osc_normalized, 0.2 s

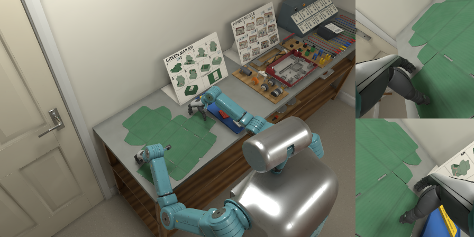R 675 -219 32, -15 -3 -99, 97 18 -15, 85, tips 15 -3 125, 21 97 126, 4 97 125. L 599 199 32, -14 -2 -99, -97 -17 14, 85, tips 15 3 125, 21 -97 126, 4 -97 125. Base. Camera -96 605 1336, 49 -42 -76, -66 -76 0

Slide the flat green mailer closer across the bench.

[-0.003, 0.001, -0.067, 0.000, 0.000, 0.000, -0.78, 0.000, 0.000, 0.000, 0.000, 0.000, 0.000, 0.000, 0.000, 0.000, -0.001, 0.003, -0.065, 0.000, 0.000, 0.000, -0.78, 0.000, 0.000, 0.000, 0.000, 0.000, 0.000, 0.000, 0.000, 0.000, 0.000, 0.000, 0.000]
